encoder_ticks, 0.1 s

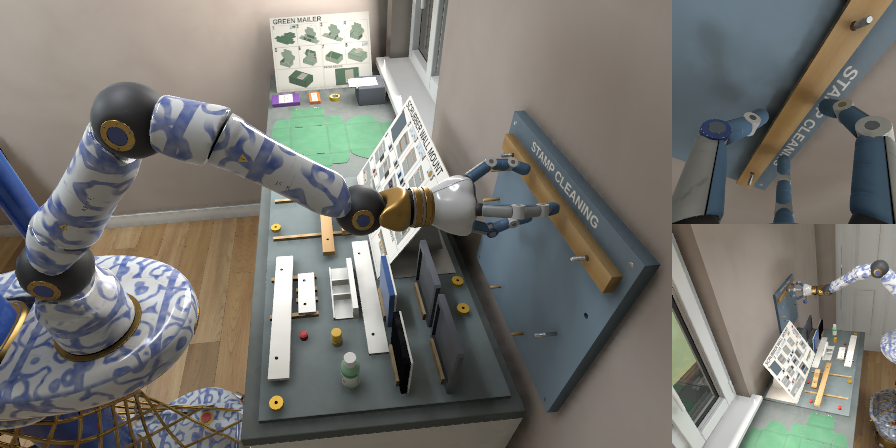R joints 0 35 -9 88 -13 -32 16, 821 -54 391, 100 -1 -4, 4 -1 100, 74, tips 0 -29 149, 46 25 147, -47 27 147. Torso joints 591. Base. Camera 514 -517 801, 3 74 -67, 100 -8 -4
2043,2444,1947,3053,1903,1689,2231,74,0,-29,149,46,25,147,-47,27,147,591,0,0,2048

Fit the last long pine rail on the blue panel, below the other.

2047,2355,1968,3162,1872,1725,2256,74,0,-26,148,47,27,146,-48,27,147,591,0,0,2048
